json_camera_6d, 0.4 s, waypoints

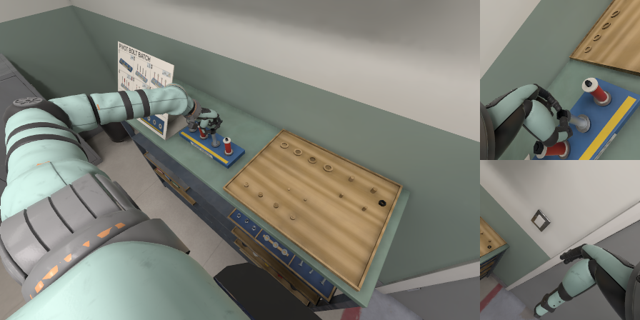R 510 47 20, 5 63 77, 64 -61 46, 81, tips 13 -10 103, 18 89 104, 3 90 105. L -101 -106 726, 4 64 77, -75 53 -40, 6, tips 14 -26 90, 15 -51 92, 6 -36 56. Base. Head 40 47. Camera 581, -6 -63 -77
{"right": {"position": [0.510, 0.047, 0.020], "rotation": [-0.763, -0.473, 0.441, 0.644, -0.614, 0.456], "gripper": 0.081, "thumb": [0.013, -0.010, 0.103], "index": [0.018, 0.089, 0.104], "middle": [0.003, 0.090, 0.105]}, "left": {"position": [-0.101, -0.106, 0.726], "rotation": [0.664, 0.560, -0.496, -0.747, 0.532, -0.400], "gripper": 0.006, "thumb": [0.014, -0.026, 0.090], "index": [0.015, -0.051, 0.092], "middle": [0.006, -0.036, 0.056]}, "base": [0.000, 0.000, 0.000], "head": [0.702, 0.819]}

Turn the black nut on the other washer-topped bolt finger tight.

{"right": {"position": [0.509, 0.046, 0.020], "rotation": [-0.763, -0.472, 0.441, 0.644, -0.614, 0.456], "gripper": 0.081, "thumb": [0.013, -0.010, 0.103], "index": [0.018, 0.089, 0.104], "middle": [0.003, 0.090, 0.105]}, "left": {"position": [-0.099, -0.107, 0.726], "rotation": [-0.115, 0.776, -0.620, -0.992, -0.056, 0.114], "gripper": 0.000, "thumb": [0.015, -0.032, 0.088], "index": [0.016, -0.044, 0.089], "middle": [0.006, -0.036, 0.054]}, "base": [0.000, 0.000, 0.000], "head": [0.701, 0.819]}
